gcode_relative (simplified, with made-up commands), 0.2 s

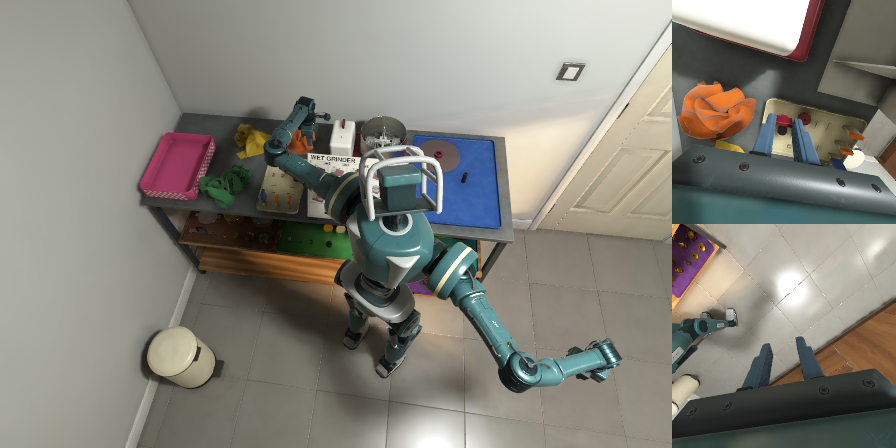R 150 -675 149, 0 0 -100, 10 -99 0, 33. L 290 657 196, -1 1 -100, -82 -58 1, 23. Base. Camera -551 -344 1578, 36 38 -85, 67 -74 -4

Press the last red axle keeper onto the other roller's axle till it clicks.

T2 G91 G1 X34.2 Y-29.6 Z18.4 A0.0 B0.0 C0.0 S0.0
